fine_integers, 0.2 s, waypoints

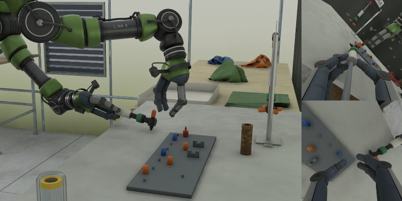R 578 -126 95, -16 14 -98, -57 80 20, 23, tips 0 -21 145, 12 19 147, -12 20 146. L 429 15 52, 90 -37 -22, -15 -75 65, 10, tips 0 16 144, 12 -15 146, -12 -7 145. Base. Camera 454 -1258 380, 6 97 -22, 100 -6 1
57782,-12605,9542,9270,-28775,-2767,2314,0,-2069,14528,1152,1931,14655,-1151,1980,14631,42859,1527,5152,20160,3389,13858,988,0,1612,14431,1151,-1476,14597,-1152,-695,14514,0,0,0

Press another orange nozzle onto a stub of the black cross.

60003,-19152,8634,11053,-28584,-1989,2281,0,-2044,14521,1151,1916,14685,-1152,2006,14660,42869,1530,5672,20739,1471,15171,42,0,-1531,12707,1151,2306,12034,-1151,1157,13595,2,-3,-2
